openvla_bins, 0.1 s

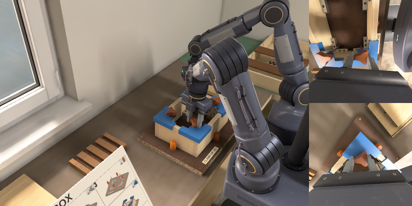R 175 -55 1351, 0 80 60, 98 -10 14, 39. L 157 73 1183, 0 80 60, 71 43 -56, 39. Base. Camera 908, 1 -80 -60

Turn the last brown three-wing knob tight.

128 127 129 128 162 153 56 129 128 128 128 162 154 56 128 128 128
